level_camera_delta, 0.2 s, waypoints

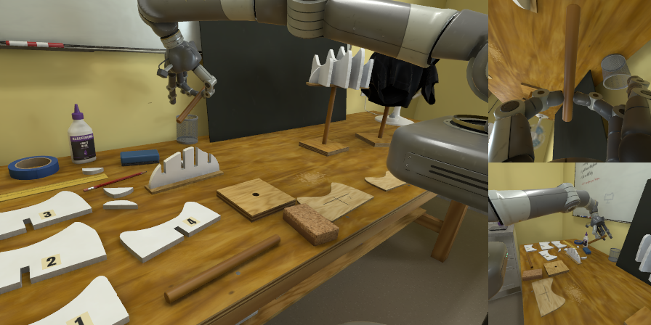R -128 158 942, 38 86 34, -80 12 59, 13, tips 0 -21 157, 30 108 170, 0 15 160, -30 108 170. Camera 359, 2 37 93, 100 -6 0

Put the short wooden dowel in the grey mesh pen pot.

R483488512511477490487t500503499i500500500m500496498r500500500
